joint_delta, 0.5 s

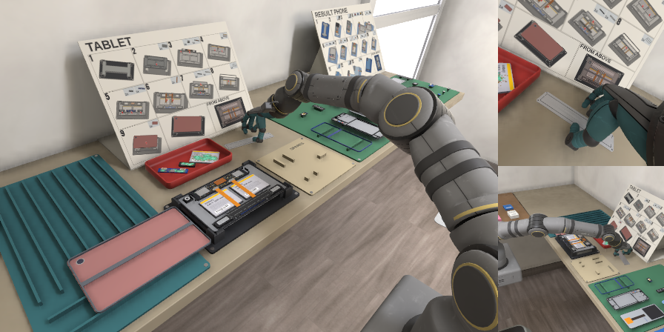R joints 42 68 38 46 -11 40 -11, 672 -203 859, 7 30 -95, 98 -21 0, 21, tips 13 16 91, 14 62 91, 5 36 62. Torso joints 492. Base. Camera 123 352 1303, 58 -59 -57, -69 -72 4

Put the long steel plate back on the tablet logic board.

R502508499510499479494500t500500500i500500500m500500500 B500500500
